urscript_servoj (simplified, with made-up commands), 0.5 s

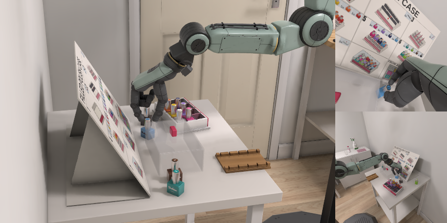R joints -1 8 86 -14 -59 24, 637 -17 68, 0 0 -100, 94 -34 0, 9, tips 20 36 148, 21 76 150, 8 52 89, -13 48 79. Torso joints 798. Base. Camera 865 1152 632, -22 -88 -42, -97 23 2
servoj([-0.0165, 0.1357, 1.4960, -0.2524, -1.0345, 0.4238])
rq_move(234)
set_thumb([0.020, 0.036, 0.148])
set_index([0.021, 0.076, 0.150])
set_middle([0.008, 0.052, 0.089])
set_ring([-0.013, 0.048, 0.079])
set_torso([0.798])
set_base([0.000, 0.000, 0.0000])

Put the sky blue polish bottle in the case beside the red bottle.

servoj([-0.0184, 0.1393, 1.4708, -0.2570, -1.0111, 0.4337])
rq_move(246)
set_thumb([0.020, 0.039, 0.148])
set_index([0.022, 0.070, 0.150])
set_middle([0.008, 0.053, 0.089])
set_ring([-0.013, 0.048, 0.080])
set_base([0.000, 0.000, -0.0001])
